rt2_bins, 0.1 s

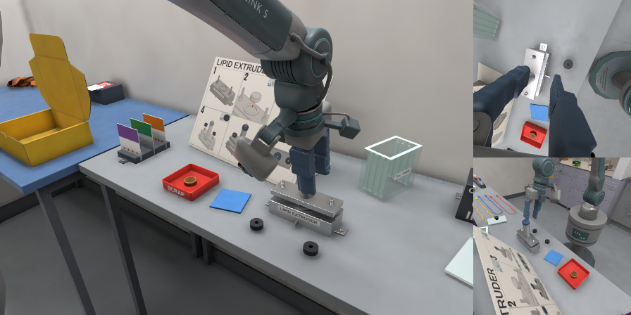R 507 -243 141, 20 -11 -97, -90 37 -23, 40. Camera -7 -267 473, 84 26 -47, 28 -96 -4

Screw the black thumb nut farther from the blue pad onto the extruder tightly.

0 123 123 115 128 140 167 142
